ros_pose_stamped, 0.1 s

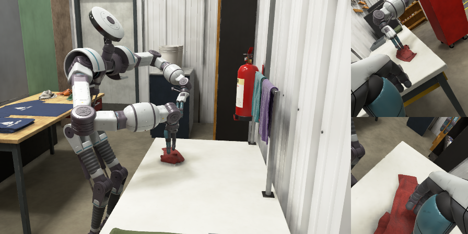R 604 -167 865, 4 -11 -99, -27 96 -12, 64, tips 22 7 154, 30 91 155, 6 91 155. L 455 355 923, 4 -17 -98, -26 95 -17, 76, tips 21 -10 153, 30 -106 155, 6 -106 154. Base. Camera 1280 -1705 1502, -37 89 -26, 92 39 0
right_pose: {position: {x: 0.6037, y: -0.1672, z: 0.8646}, orientation: {x: -0.136, y: 0.989, z: -0.058, w: 0.010}}
right_gripper: {position: 0.0639}
right_thumb: {thumb_x: 0.0215, thumb_y: 0.0070, thumb_z: 0.1536}
right_index: {index_x: 0.0297, index_y: 0.0912, index_z: 0.1548}
right_middle: {middle_x: 0.0061, middle_y: 0.0914, middle_z: 0.1547}
left_pose: {position: {x: 0.4552, y: 0.3546, z: 0.9235}, orientation: {x: -0.134, y: 0.987, z: -0.087, w: 0.009}}
left_gripper: {position: 0.0763}
left_thumb: {thumb_x: 0.0212, thumb_y: -0.0096, thumb_z: 0.1530}
left_index: {index_x: 0.0298, index_y: -0.1062, index_z: 0.1545}
left_middle: {middle_x: 0.0058, middle_y: -0.1064, middle_z: 0.1542}
base: {forward: 0.0000, left: 0.0000, turn_left: 0.000}

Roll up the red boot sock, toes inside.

right_pose: {position: {x: 0.6038, y: -0.1676, z: 0.8617}, orientation: {x: -0.136, y: 0.988, z: -0.068, w: 0.011}}
right_gripper: {position: 0.0542}
right_thumb: {thumb_x: 0.0215, thumb_y: 0.0180, thumb_z: 0.1536}
right_index: {index_x: 0.0298, index_y: 0.0911, index_z: 0.1549}
right_middle: {middle_x: 0.0060, middle_y: 0.0913, middle_z: 0.1548}
left_pose: {position: {x: 0.4552, y: 0.3546, z: 0.9234}, orientation: {x: -0.134, y: 0.987, z: -0.087, w: 0.009}}
left_gripper: {position: 0.0764}
left_thumb: {thumb_x: 0.0211, thumb_y: -0.0099, thumb_z: 0.1530}
left_index: {index_x: 0.0297, index_y: -0.1066, index_z: 0.1545}
left_middle: {middle_x: 0.0059, middle_y: -0.1058, middle_z: 0.1542}
base: {forward: 0.0000, left: -0.0002, turn_left: 0.000}
